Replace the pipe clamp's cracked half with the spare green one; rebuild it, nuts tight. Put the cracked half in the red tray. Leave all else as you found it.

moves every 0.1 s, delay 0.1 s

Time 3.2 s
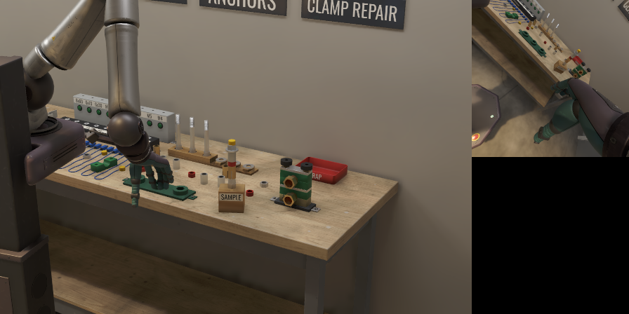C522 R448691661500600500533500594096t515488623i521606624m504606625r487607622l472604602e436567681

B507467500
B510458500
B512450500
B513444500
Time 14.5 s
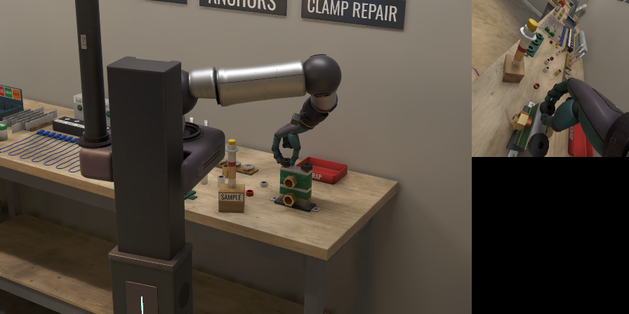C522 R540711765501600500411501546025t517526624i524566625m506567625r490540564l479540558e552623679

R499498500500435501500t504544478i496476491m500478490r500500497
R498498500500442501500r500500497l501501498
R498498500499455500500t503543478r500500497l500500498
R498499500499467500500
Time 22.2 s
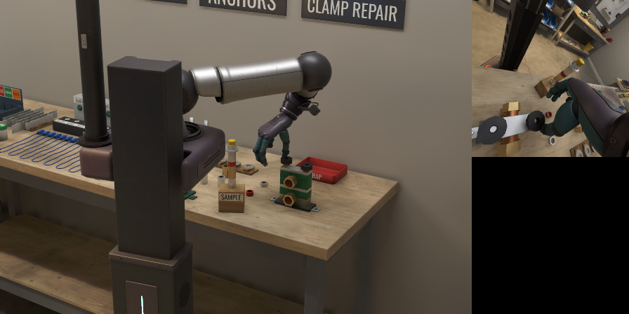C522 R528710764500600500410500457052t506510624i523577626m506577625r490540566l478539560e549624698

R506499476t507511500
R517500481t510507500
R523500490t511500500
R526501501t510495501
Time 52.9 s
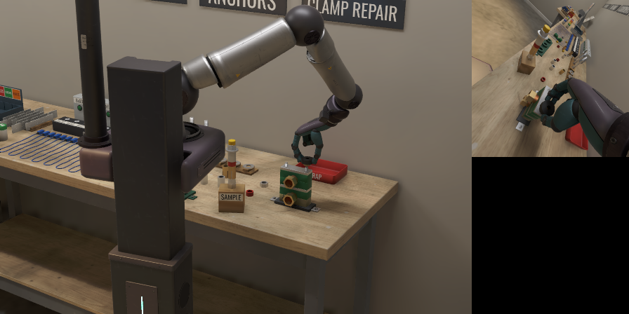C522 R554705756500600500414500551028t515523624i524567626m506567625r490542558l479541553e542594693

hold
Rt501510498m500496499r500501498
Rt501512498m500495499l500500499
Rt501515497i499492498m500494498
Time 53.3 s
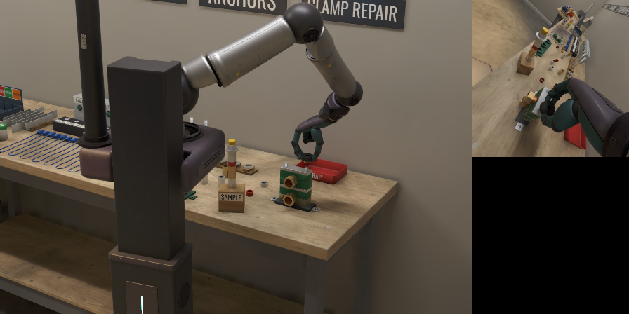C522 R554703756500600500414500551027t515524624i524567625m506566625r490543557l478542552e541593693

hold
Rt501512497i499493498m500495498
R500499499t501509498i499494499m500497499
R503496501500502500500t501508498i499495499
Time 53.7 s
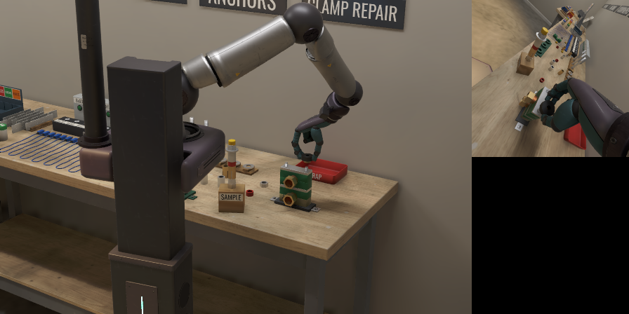C522 R554703757500600500414500551027t515524624i524567625m506566625r490543556l478541551e541593693

R509494503500504500500t501507499
R520500509500509500500m500497499
R532509514500515500500t501509498
R542521519500524500500
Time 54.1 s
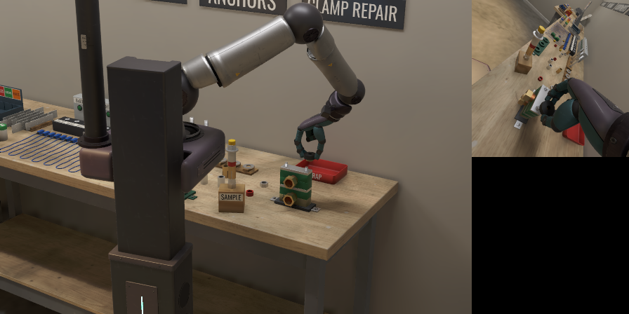C522 R558703758500600500417500556028t515523624i523567626m506566625r490543556l478541551e542595694

R549530522500532500500
R552536523500539500500t500510498
R553538523500543499500t501511498i499493499m500496499
R553540523501544499500t501512497i499493498m500495498
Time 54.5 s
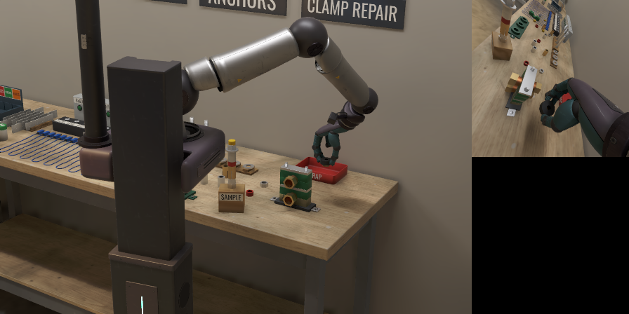C522 R574712765499600499441500580028t515524624i524567626m506567625r490543556l478541551e546607697

R551541522501543499500t501512498
R547544520501539499500t501510498i499494498m500496498
R541545518500534499500m500496499
R531544513500526499500
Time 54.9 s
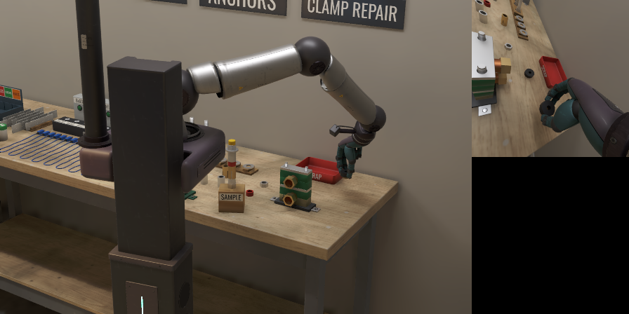C522 R590725772499600500482500598027t515524624i523567625m506566625r490543556l478541551e548620701

R520541509500518499500t501512498i499493499
R511534505i499493498
R504525502t501511497
R501515500t501508498i499494498
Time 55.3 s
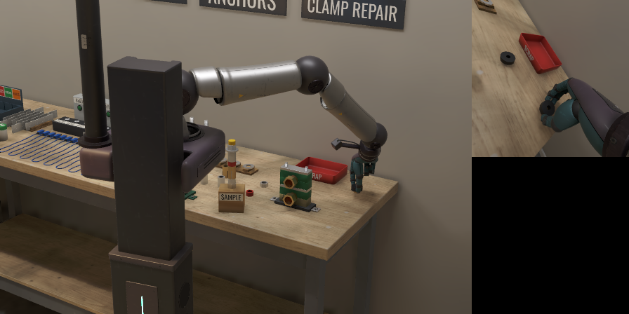C522 R596738775499600499501501600027t515524624i523567625m506567625r490543556l478541551e548631705

Rt501506499i500495499m500497499
Rt501509499
Rt501514497i499493498m500495498
hold
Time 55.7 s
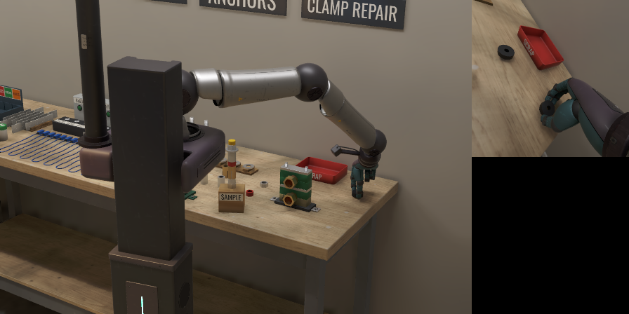C522 R597741775500600500502500600027t515524624i524567625m506566625r490543556l478541551e548633705

Rt501511498m500496499
Rt501507498i499496499m500497499
Rt500502500i500498500m500499500
Rt500499500i500501500m500501500
Rt500497500i500503500m500503500
Rt500496500i500505500m500505500
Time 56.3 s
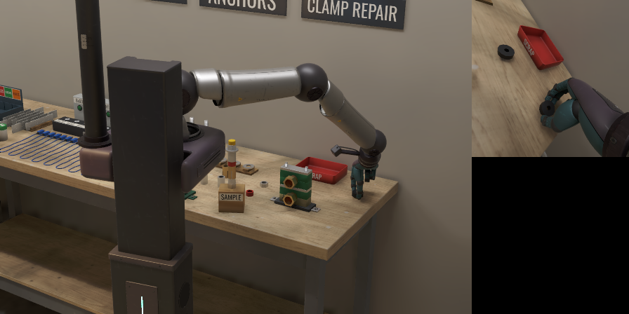C522 R597741775500600500501500600031t515521624i524568625m506568625r490543556l478541551e548633705

Rt500492500i500510500m500510500r500498503l500500503
Rt500495500i500508500r500497504l500499503
Rt500498500i500504500r500499505l501498506
Rr500499503l501499503
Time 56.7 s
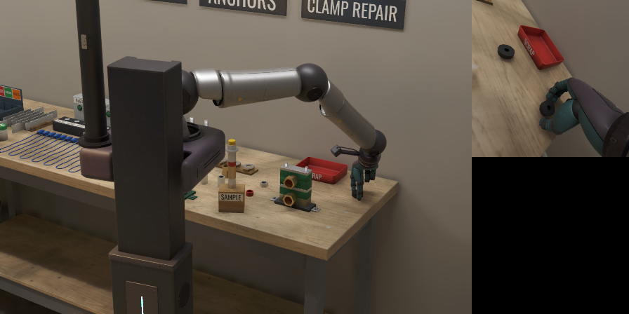C522 R597741775500600500501500600046t515515624i524577625m506577625r490541560l478540555e548633705

Rl500500503
R499497500r500500502l500500502
R499487500r500500502
R498475500r500500502
R495465498500497501500r500500502l500500501
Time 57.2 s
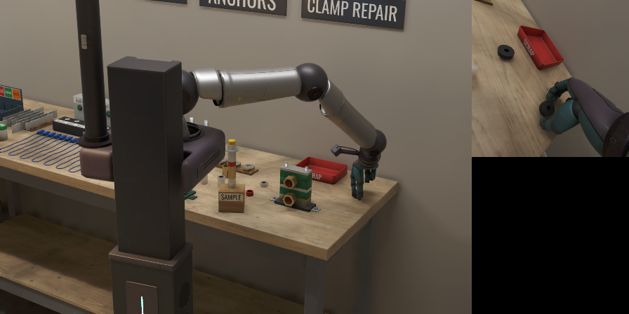C522 R597740776500600500501500600046t515516625i524577625m506577625r490540563l478540558e548632705

R490459497500493504500r500500502
R480458494500486507500
R471459491499480510500l501499501
R460461488497472514500
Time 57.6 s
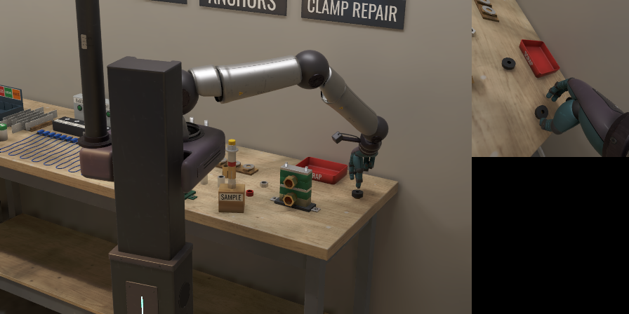C522 R593727775496600499493500600046t515516625i524577625m506577625r490540565l478540559e548621702

R450463486495466517500
R444466485493461519500
R439469484491458520500
R437471483489458519500
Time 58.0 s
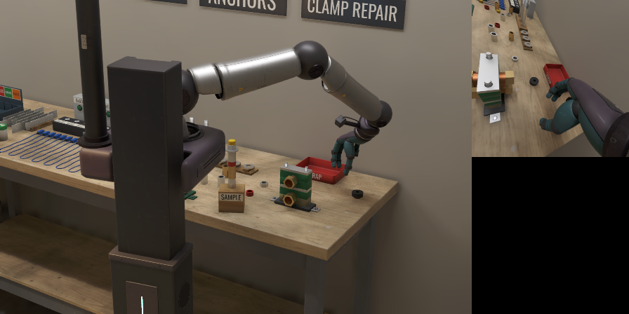C522 R578716770480598490458501591046t515516625i524577625m506577625r490540566l479539560e546618706

R436473483487459517500e485496534
R438478484487465514500
R442484485489471511500
R454494488491479508500
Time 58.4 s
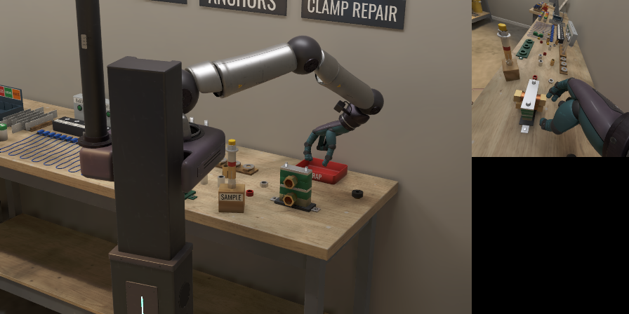C522 R560709765473592470427501568046t515516625i524577625m506577625r490540566l479539560e543616713

R467503491494486505500
R481506494
hold
hold
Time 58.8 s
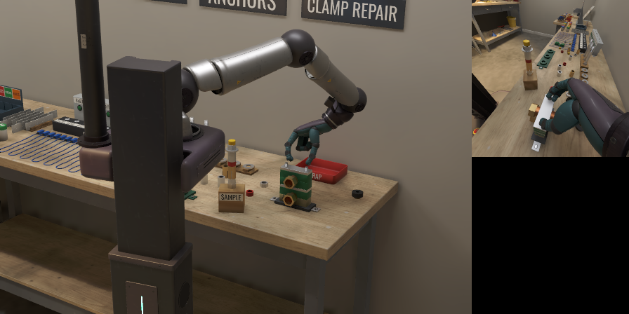C522 R549708762474587458415500553046t515516625i524577625m506577625r490540566l479539560e540614717

hold
hold
hold
Rt500497500i500505501m500502500r500500501
Rt500489501i499514501m500509501r500497512l500499504
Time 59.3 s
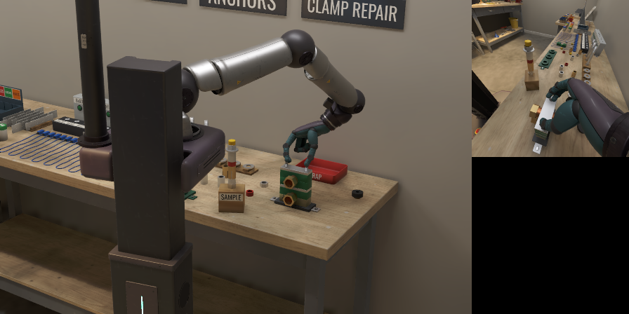C522 R548709761474587457415500552047t515515625i524578626m506578625r490540566l479539560e540614718

Rt500479500i498521500m499519501r498512541l500501526
Rt500477499i497519499m498519501r496544553l497524545
Rt500483497i498512498m498520500r497561540l493555539
Ri499507498m499520499r499548514l493559515
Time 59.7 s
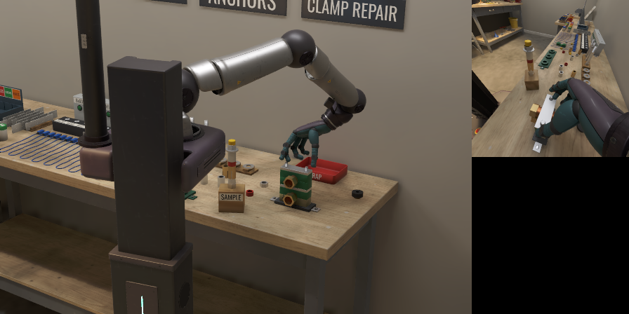C522 R548708761474587458415500552092t515491624i521603625m504593626r487578622l476563607e540614718

Rm499515499r501525500l497537498
Rt500499500m500507500r501512498l500515495
Rm500502500l500506497
Rl499504498
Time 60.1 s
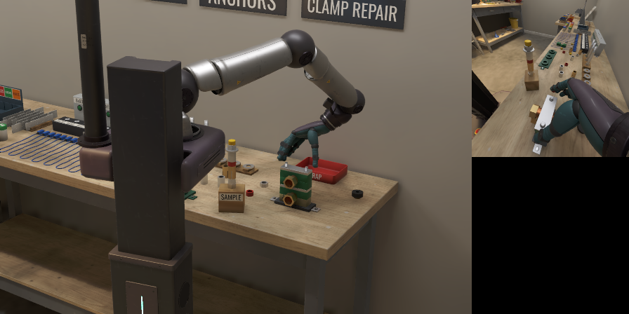C522 R548709761474587457415500552096t515488623i521603625m504607625r488606622l473602604e540614718

hold
hold
R498508500
R498517500
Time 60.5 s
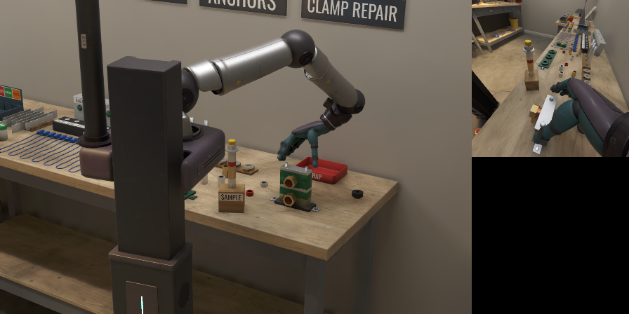C522 R548709761474587457415500552096t515488623i521603625m504606625r488606622l472604603e540614718

R498524500
R499523499
R499517499
hold
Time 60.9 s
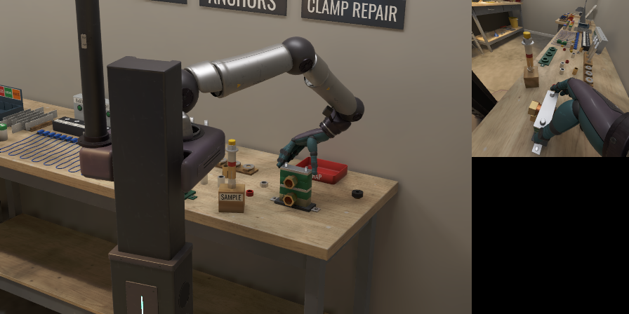C522 R548716761474586457415500552096t515488623i521603625m504606625r488606622l472604602e540619719

hold
Ri500502499
Ri500502499
Ri500503499
hold
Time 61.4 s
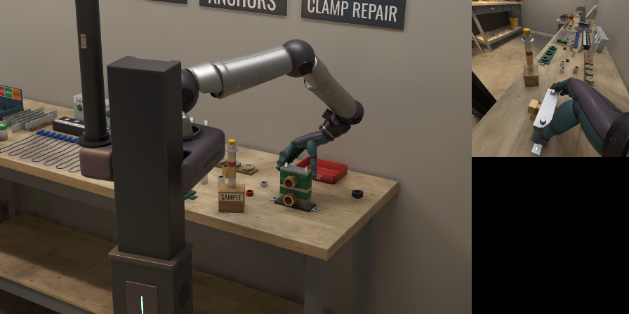C522 R547717761474587457415500552096t515488623i521604625m504606625r488606622l472604602e540621719

hold
Rt500502501i500499500m500498500r500499500l500499500
Rt500509501i500488501m500487500r500489500l501491505
R499500500t500511501i500491501l501492504
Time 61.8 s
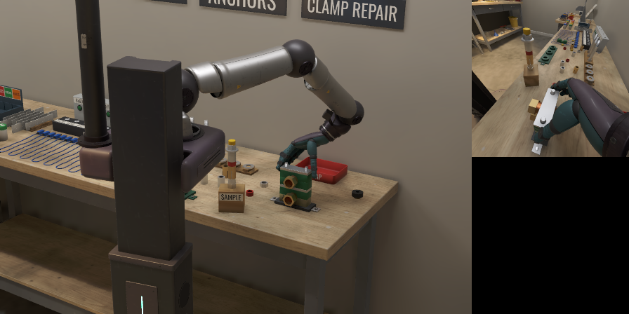C522 R548717761474587457415500552096t515490623i521602625m504602625r488603622l472601604e540621719

R499501500t500504501i500495501m500495500r500491499
R499502499t500521506i500490503r500497499
R499503499t500540505i499478503m500492501
Rt500556498i499469501m500486500
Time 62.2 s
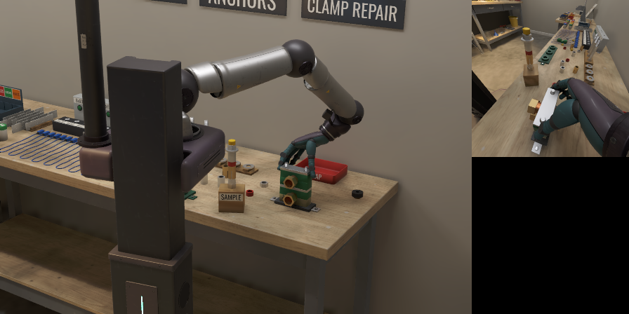C522 R548717761474587457415500552091t516493625i522601625m504599625r488594621l473594607e540621719

R498501499i499467501m500484500
R498499499t500549496m500483500
R498497499m500482500
R498494499i498467501
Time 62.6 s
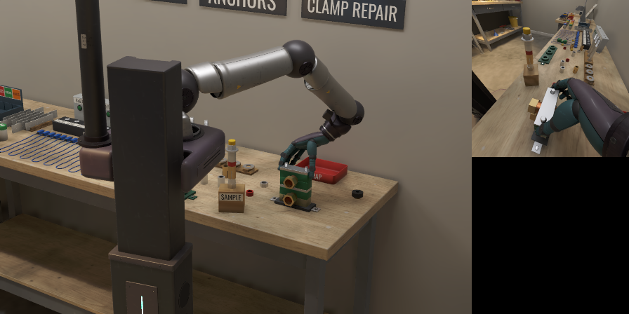C522 R548718761474587457415500552086t515499626i522600625m504600625r488594621l473594607e540621719

R498491500
R499490500
R499492500
hold
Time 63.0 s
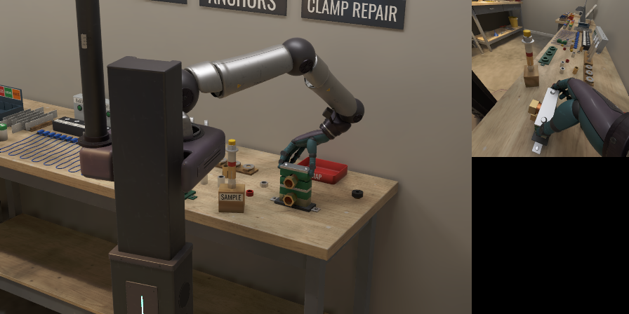C522 R548716761474587457415500552086t514499626i522600625m503600625r488594621l473594607e540620719

hold
hold
hold
R498488500
R498477500
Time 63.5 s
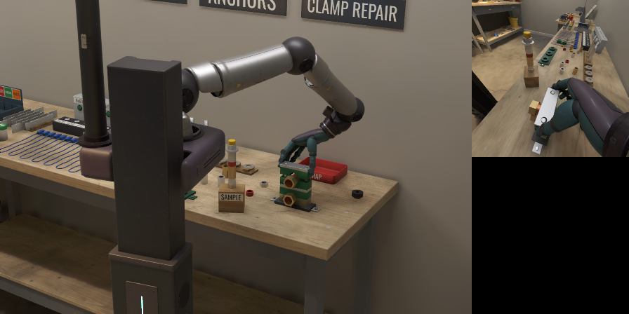C522 R548715761474587457415500552086t514499626i522600625m503600625r488594621l473594607e540619719

R499465500
R499459500t503547497i498467501m501482500
R499461497
R500465493
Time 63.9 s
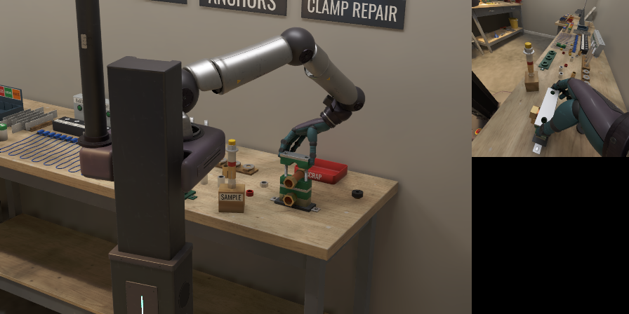C522 R548705761474587458415500552086t514499626i521600625m503600625r488594621l473594607e540612717

R502476483
R505487472
R508499458500501500500
R510509449
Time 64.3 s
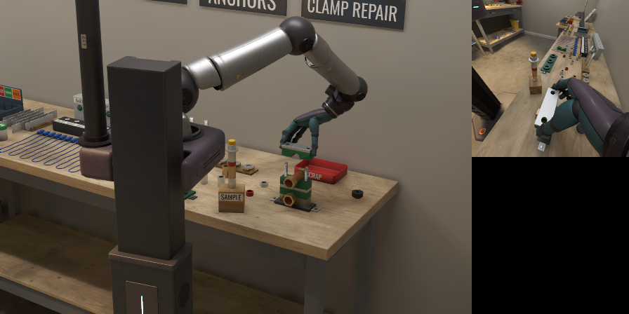C522 R549698754474587457415500552086t514499626i521600625m503600625r488594621l473594607e540604712

R511516443
R511522443500501501500
R510529446500502500500
R509536451
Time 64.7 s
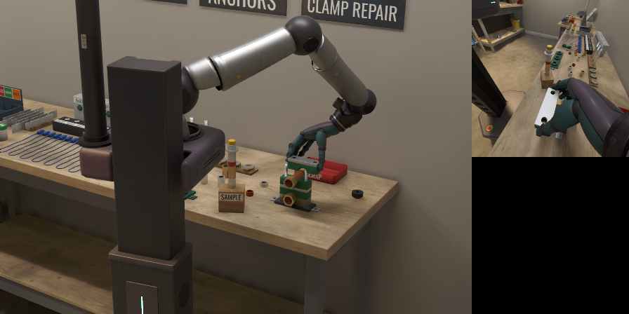C522 R553705737473587458416500554086t514499626i521600625m503600625r488594621l473594607e543603703

R506542463500501500500
R504546475
R502551486
R500555493
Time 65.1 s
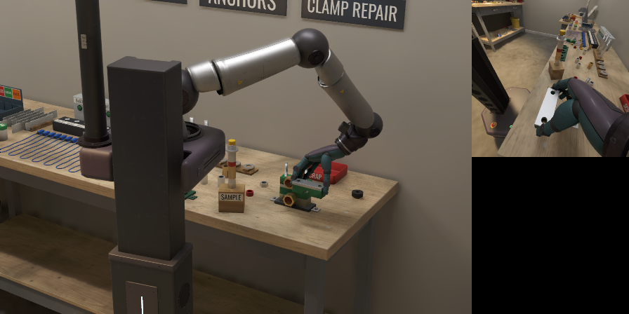C522 R555719727472586458416499554086t514499626i521600625m503600625r488594621l473594607e547613699

R499554497t503546497i499466501m502481500
R498550499
R499539500
R498528500
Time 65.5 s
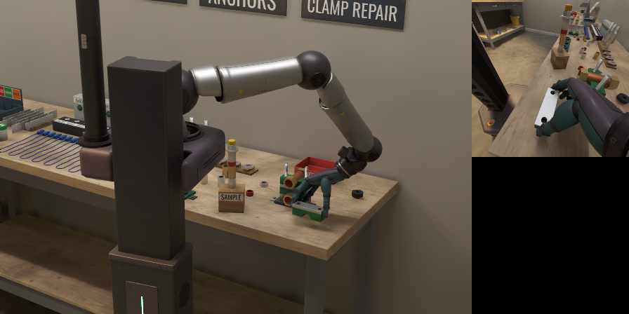C522 R555736726472586458416499554086t514499626i521600625m504600625r488594621l473594607e549627701

R499515500
hold
hold
R499500499
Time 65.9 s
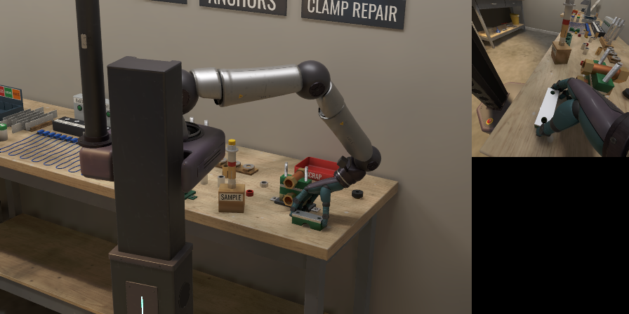C522 R555740727472586458416499554086t514499626i521600625m504600625r488594621l473594607e549630702

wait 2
Rt501523502i499483503m500490501l500501500
Rt499500500i500499500m500499500l500501500
Rt500498500i500502500m500502500r500502500l500502499
Rt500497500i500503500m500504500r500505500l500503499
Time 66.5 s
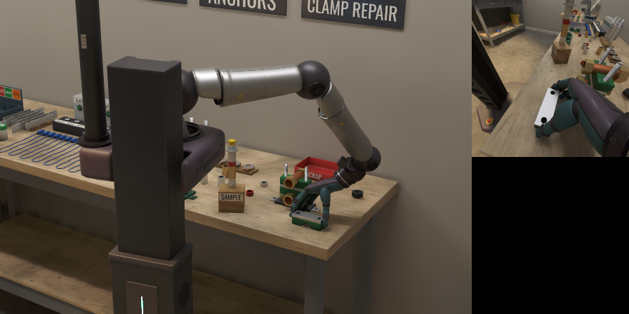C522 R555740726473587458416500554092t514495625i521602624m504601625r488594621l473594607e549630702

Rt500497499i500504500m500505500r500509500l500508496
Rt500495499i500503499r500511500l499510495
Rt500494499
Ri499501500
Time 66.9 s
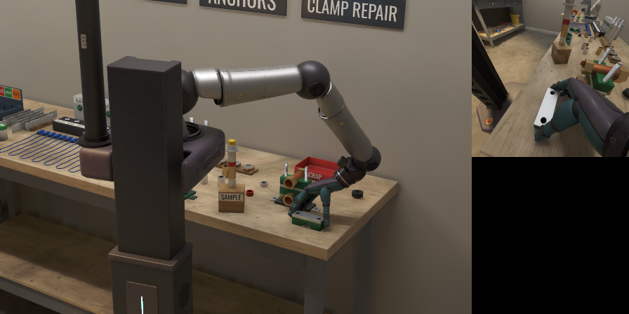C522 R555740726472587458416499554096t515489624i522606624m504606625r488606621l472604602e549630702

hold
hold
R499493500t500501501i500499500
R499481500
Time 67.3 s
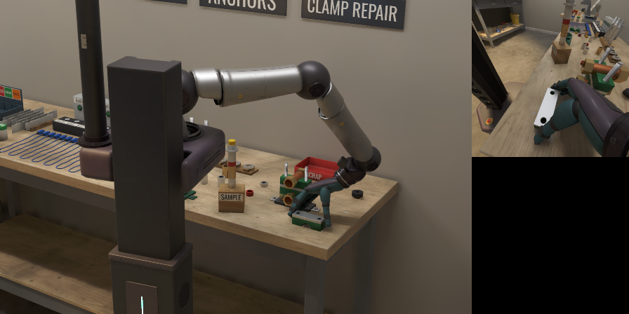C522 R555740726472587458416499554096t515487622i521607624m504606625r488607621l472605602e549630701

R499464500
R499449499
R498441500
R498440502
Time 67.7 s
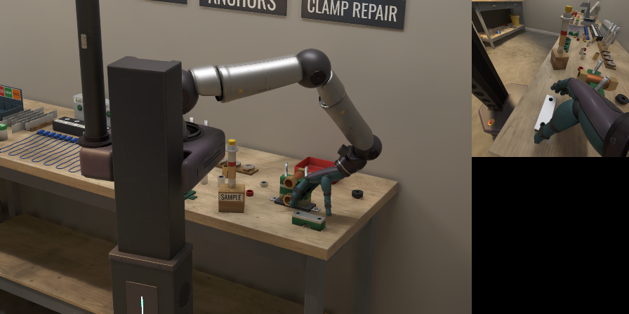C522 R555729727473587458416500554096t515488623i521605624m504606625r488607621l472605602e548622700

R496444510500500500500
R494450520
R492457533501499499500
R489463545
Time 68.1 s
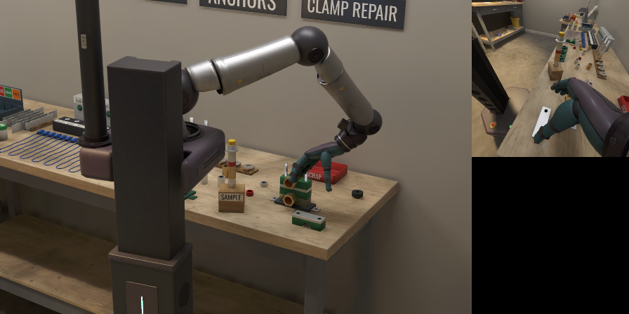C522 R554712730473587458416500554096t515488623i521605624m504606625r488607621l472605602e546608699

R487471554501499499500
R486478559501499499500
R487487558
R487497552501499499500
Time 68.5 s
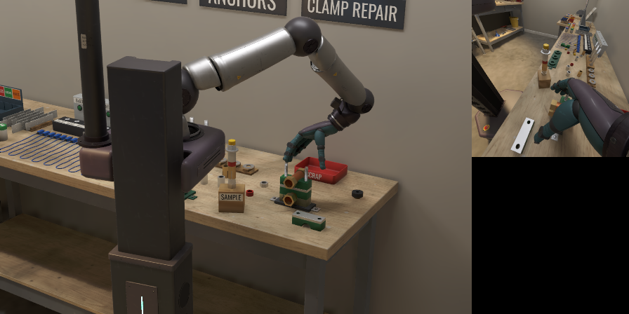C522 R551703747474588459415500553096t515488623i521605624m504606625r488607621l472605602e542604706

R490510541
R492523529
R495535517501500500500
R497546508
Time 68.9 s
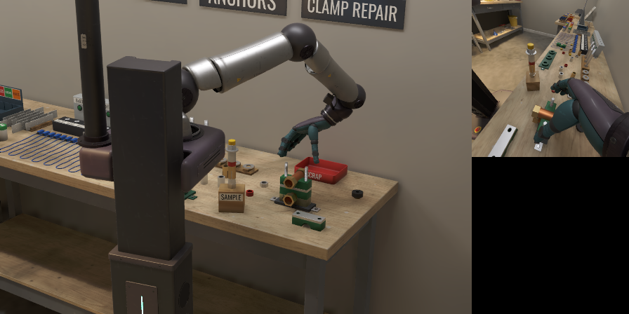C522 R548706760475588459415500553096t515488623i521605624m504606625r488607621l472605602e540609715

R498548503
R499543500
R499530499
R499517499
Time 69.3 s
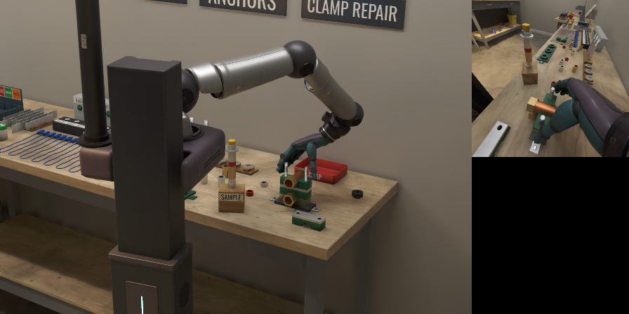C522 R548722762475588460415500553096t515488623i521605624m504606625r488607621l472605602e541623718

hold
hold
hold
hold
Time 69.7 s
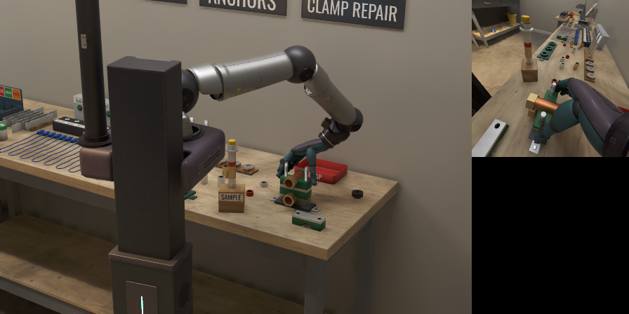C522 R548724762475588460415500553096t515488623i521605624m504606625r488607621l472605602e541625719

Rt500507502i500492502m500494500r500493500l500496502
R499500499t500512501i500490501m500488500r500487500l500491505
R499501499t500508501i500492501m500489500
R499502499t500499500i500499500m500501500
Rt500518504i500490502m500497500
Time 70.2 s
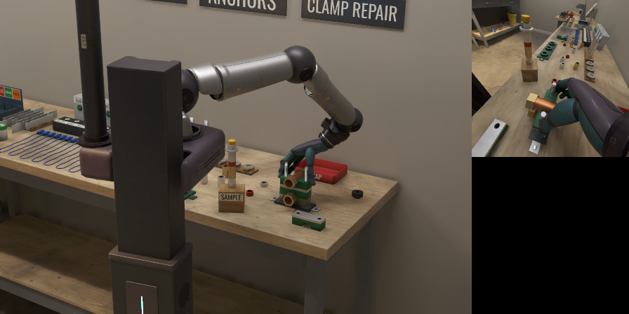C522 R548724762475588460415500553091t515492624i521599625m504599625r488595621l472596607e541625719

R499502499t501539503i500480503m500491501
R499500499t501555497i499471501m500485500
R498498499t501552496i499470501
R498496500i499468501m500483500l500499500
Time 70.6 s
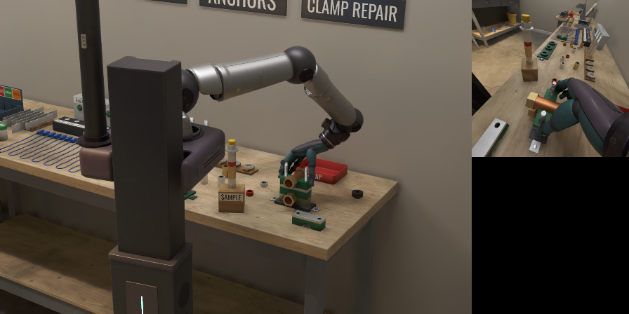C522 R548724762475588460415500553086t515498626i521600625m504600625r488594621l472596607e541625719

R498493500t501549496
R499491500
R499490500
R499492499
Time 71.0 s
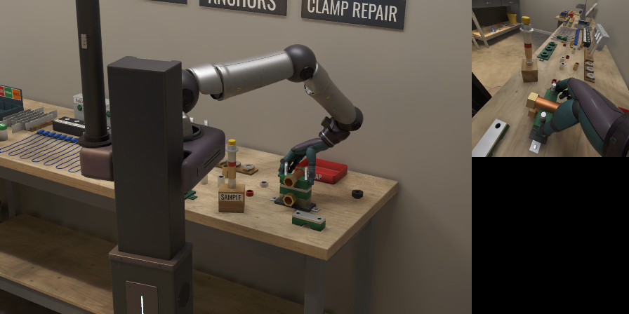C522 R548722762475588460415500553086t514499626i521599625m504600625r488594621l472595607e541623718

R499494500
hold
hold
hold
R498487500
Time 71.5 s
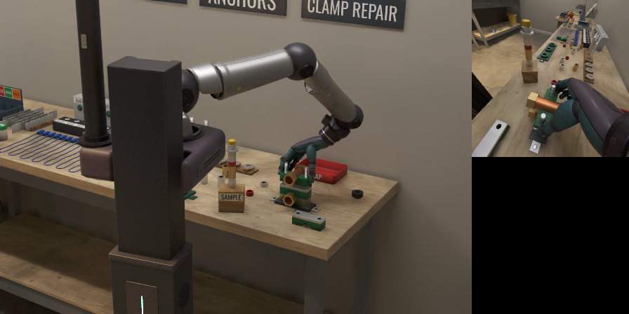C522 R548721762475588460415500553086t514499626i521600625m504600625r488594621l472595607e541623718

R498476500
R499465500
R499459500t504548496
R499456500
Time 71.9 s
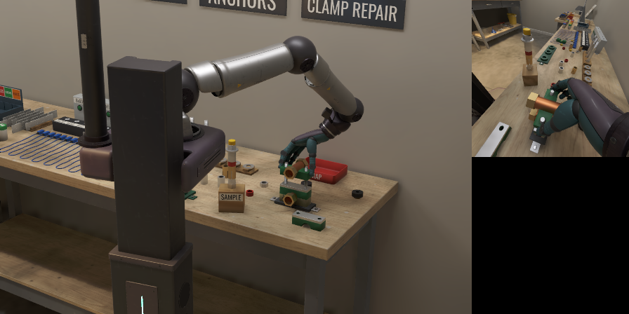C522 R548715762475588460415500553086t514499626i521600625m504600625r488594621l472595607e541618717

R499455500
R503460501500503500500
R509469502500507500500
R520483505500515500500
